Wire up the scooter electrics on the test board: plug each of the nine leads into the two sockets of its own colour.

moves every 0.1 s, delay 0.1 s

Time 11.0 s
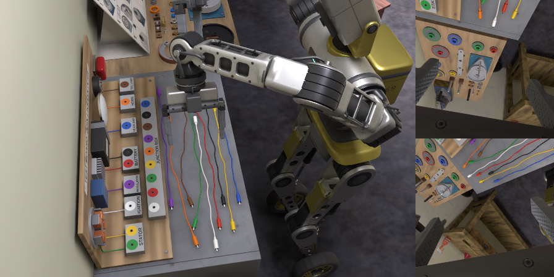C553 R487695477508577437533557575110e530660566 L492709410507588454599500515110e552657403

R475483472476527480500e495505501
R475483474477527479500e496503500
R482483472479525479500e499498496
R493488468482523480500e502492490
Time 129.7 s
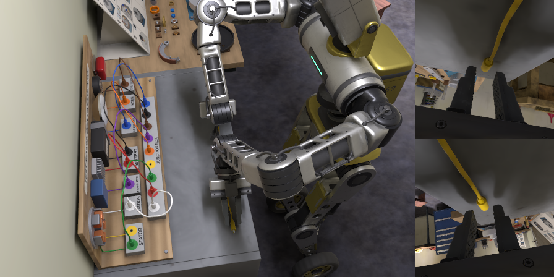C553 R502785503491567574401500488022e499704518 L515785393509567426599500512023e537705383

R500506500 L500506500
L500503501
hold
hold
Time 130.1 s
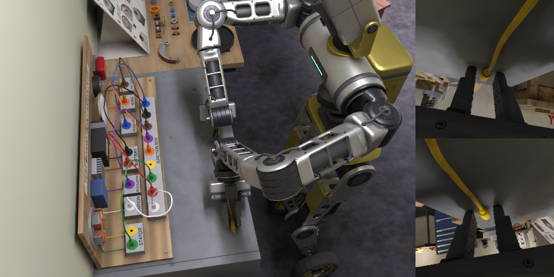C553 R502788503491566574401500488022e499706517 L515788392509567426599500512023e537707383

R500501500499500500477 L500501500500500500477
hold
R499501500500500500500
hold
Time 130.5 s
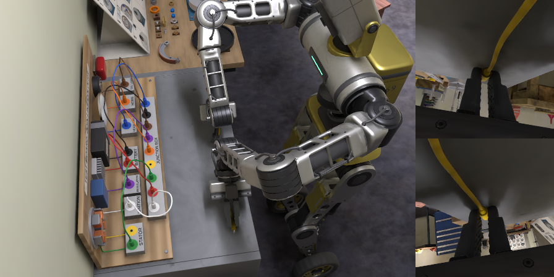C553 R503788503491567574401500489010e499706518 L515788393509566426599500512010e537707383

R499500500 L499500500501500500500
R499497500498501501500 L499496501502499501500
R499491499495502502500e500488507 L499491501504498503500
R500483497492504503500e500481514 L500484501506496505500
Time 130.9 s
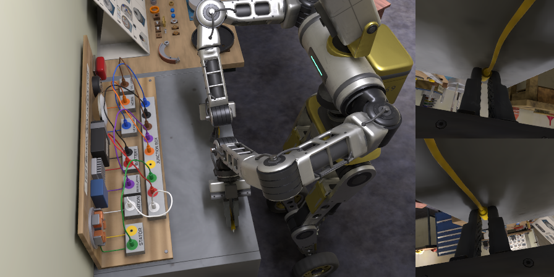C553 R502787503492568573401499489010e499705518 L515787393509568427599501513010e537706383

R500479496489506504500e501477519 L499479501509494507500
R498479495487507505500e502478522 L498479500511492509500
R497480492486508506500e502483525 L496480499512491510500
R494482489486508507500e503485522 L494482497513491510500
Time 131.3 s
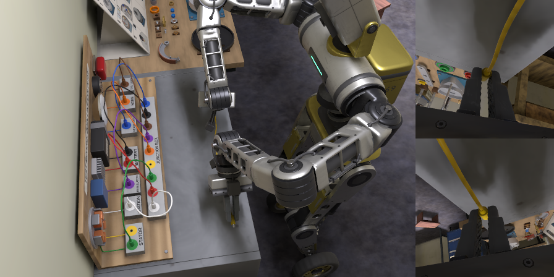C553 R502778501492579560400491500010e499696526 L514778393507579439597510524010e544700375

R491485487485508507500 L491485495513492510500
R489487483485508506500 L489487492513492510500
R487488480485508506500 L487488490513491510500
R485489478485509506500 L485488489513491510500
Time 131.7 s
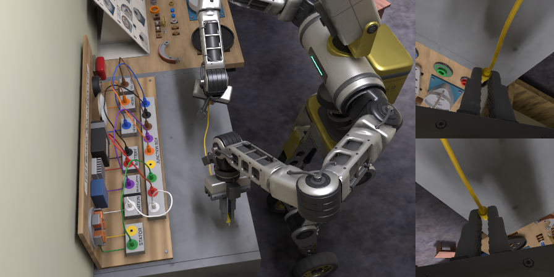C553 R498772494490590542403483515009e500690535 L510771390500590456590519539010e554696366

R485489478485508507500 L485489488513492510500
R485489478485508507500 L485489489513492510500
R485489478485508506500 L485489489513491510500
R485489477485509505500 L485489489513491509500e518499491
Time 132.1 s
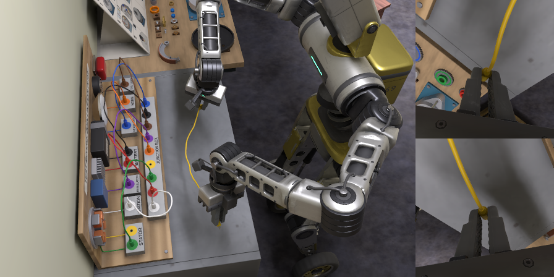C553 R491766484485597521408479532009e501689540 L504766385490596475581522555010e565697359

R485490476485509505500 L485490489513491508500e516501492
R484492475485509504500 L484491490513490508500e513506493
R484492475485509503500 L484493490514490507500e512506494
R484492475485510503500 L484492490514490507500
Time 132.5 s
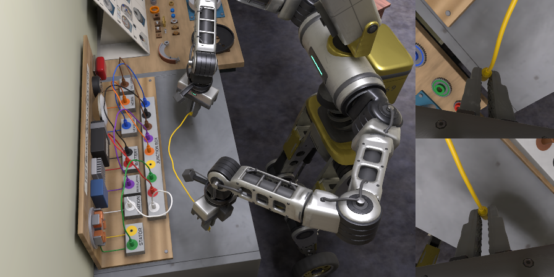C553 R483762472480598499416483551009e501690542 L496762380479598495567518572010e573699354

R484491474484510504500 L484491490514490507500
R485492473485510503500e499502497 L484493491514490507500
R484494472485510502500e498503494 L483494492514489506500
R483496470486510502500 L481496493513489505500
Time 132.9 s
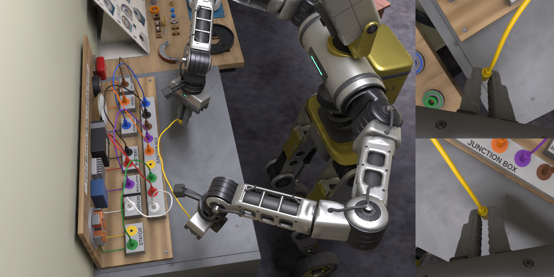C553 R477759461475595483424492565009e501691541 L489759376470595510555509583010e576701353

R482499469487509502500 L477499497512490505500
R480503470488509502500 L469503502511491505500
R478507473490508502500 L461506506509492504500
R478510480492506502500 L458510510506493504500
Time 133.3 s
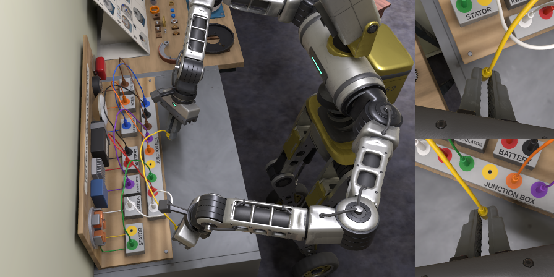C553 R469759448469590469435504576009e499695536 L478759375461590522541496591010e572704354

R479512486493504503500 L459512512504495505500e470507516
R482513491495503506500 L462512513503497507500e472508516
R484513495496502507500e499507495 L464512513502498508500
R486514496497502507500 L467514512501498508500
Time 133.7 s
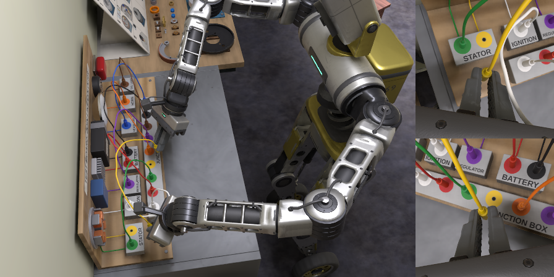C553 R460765442462585463439507579009e498700531 L460764381452584525536493593010e558707361

R487514497497502508500 L470514511500498508500
R490517498498501509500 L477517509499499509500
R493517498499500509500 L484518506499500509500
R497513498499500507500 L491514503499500507500
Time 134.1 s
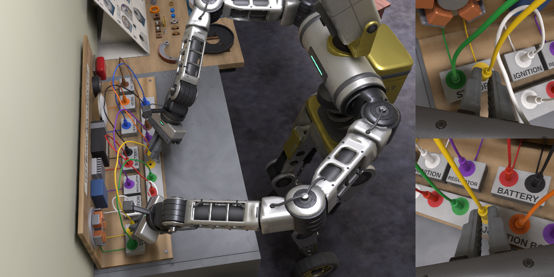C553 R455771441451578461440502580009e498704529 L448771385442578524535497594010e551713367

R499509498499500504500 L496509502499500505500
L498504501
R500501500 L500502500
hold
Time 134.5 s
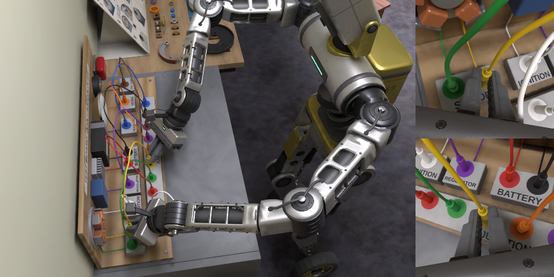C553 R454775440447575460440500580009e498708528 L446774386437574523535500594010e550717368

hold
hold
hold
R500502500 L499502500
R499504501 L499505500
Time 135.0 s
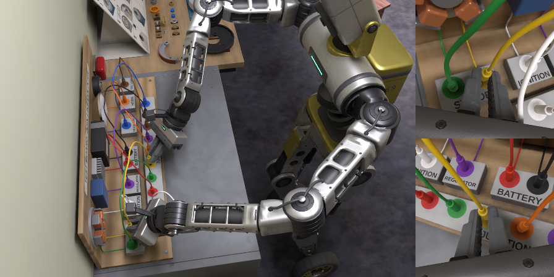C553 R454775440447575460440500580009e498708528 L446775386437574523535500594010e550717368

R500507501 L499507500
R500509501 L500509500500500499500
R502517501502500498500 L502517500499500497500
R502527502503500496500e500509491 L504527500498500495500
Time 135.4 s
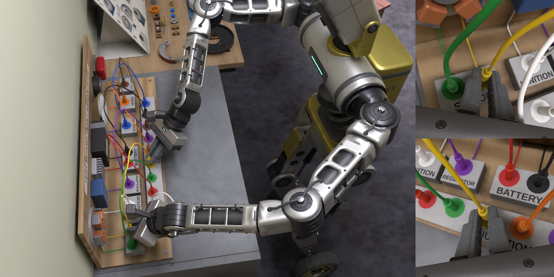C553 R454777440446574459440500580009e498710528 L446776386437574523534500594010e550719369

R503530503504500495500 L505534500498500494500
R503531504505500494500 L505532500499500493500
R504532504 L505532500
hold
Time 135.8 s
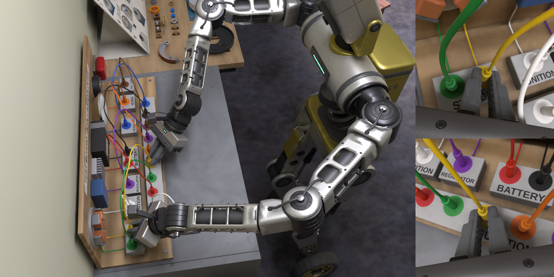C553 R454778440446574459440500580009e498710527 L446778386436574522534501594010e549720369

hold
R503530504 L504530500
R502520503503500495500 L502520500499501494500
R500509502502500497500 L501509499500501497500e499496499
R500504501502500498500 L500504499500501498500
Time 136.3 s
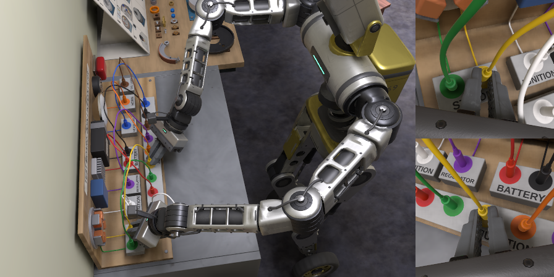C553 R454778440446574459440500580009e498711527 L446778386436574522534501594010e550720369

R499500501501500499500 L499500499
L499499500499500499500
hold
hold
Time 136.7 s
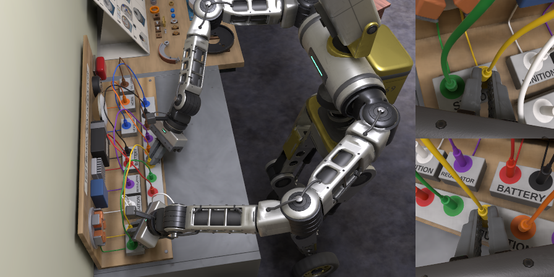C553 R454778440447574459439500579009e498710528 L446778386438575523535500594010e550719368

hold
R499500501500501500510 L500499499500500501510
L500499499500500501509
L500500500
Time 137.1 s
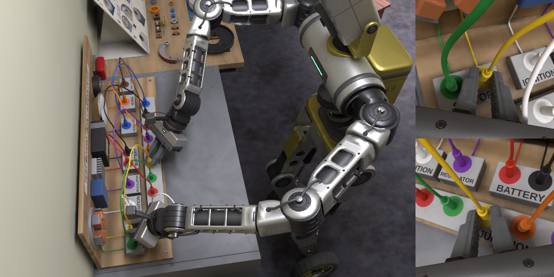C553 R454778440447575460440500580019e498710528 L446778386437574523535500594019e550718368

hold
R501500499 L500501500
R503497501 L503497499
R505492503 L506492498
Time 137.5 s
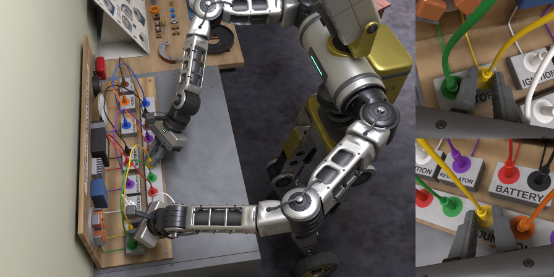C553 R454778440447575460440500580019e498710528 L446778386437574523535500594019e550718368

R508486506 L512485496
R510480508e501484511 L517478494
R511478508e501483510 L523472491
R512477508e502484512 L527469490
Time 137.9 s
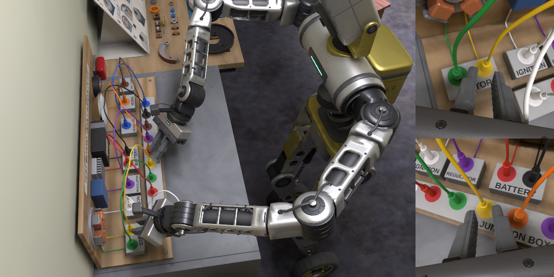C553 R458771443447574460440500580019e498705532 L452770384437574523534500594019e555714363

R512474508e503483512 L530469490
R512472509e504482513 L533471490
R513467508e505479513 L535469491
R515465509500500500530e506479513 L536470492500500500531
